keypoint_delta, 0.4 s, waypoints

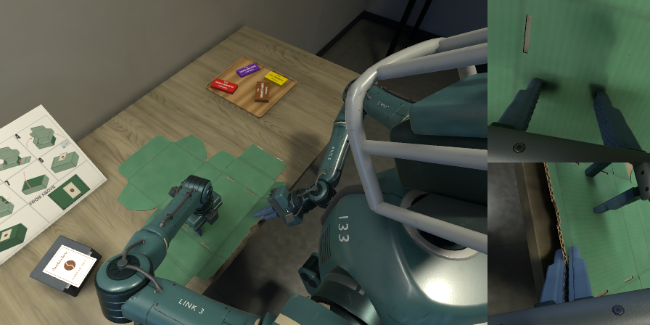R 29 820 388, -78 63 2, -56 -70 45, 3. L -130 848 377, -1 100 1, 62 0 78, 60. Base. Camera 863, -2 81 58, 100 2 0

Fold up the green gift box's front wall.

R476483520531525476532538475 L500512499502500498501500499 B500500500
